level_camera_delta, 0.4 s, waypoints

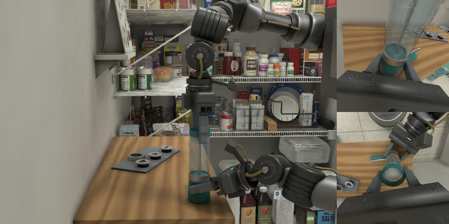R 81 239 1018, 0 100 0, 21 0 -98, 56. L 84 373 1016, -78 37 50, 54 0 84, 58. Camera 415, 0 17 99, 100 0 0

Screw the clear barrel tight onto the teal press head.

R501500501501500500513 L500500499500500500490
